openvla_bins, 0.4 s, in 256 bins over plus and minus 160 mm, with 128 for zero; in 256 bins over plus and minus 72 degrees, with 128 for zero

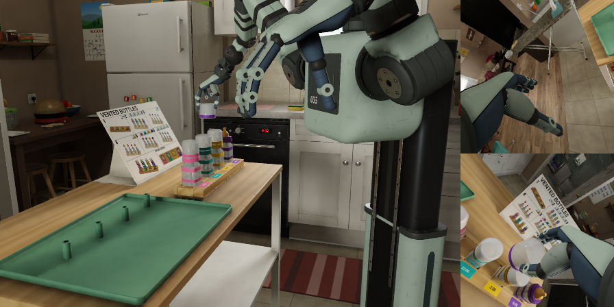R -78 -173 1461, 2 98 22, -93 -6 35, 49, tips 13 12 105, 20 75 107, 5 74 105, -9 36 47. L 63 -54 440, 2 97 23, 96 -7 25, 81, tips 13 10 103, 18 -89 104, 3 -90 105, -11 -90 102. Base. Camera 442, -1 -97 -23

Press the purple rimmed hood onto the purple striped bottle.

154 134 201 128 137 130 109 127 127 128 128 128 128 128 128 128 128 129 128 128 128 128 128 128 128 255 128 128 128 128 128 128 128 128 128 128 128 128 128 128 128
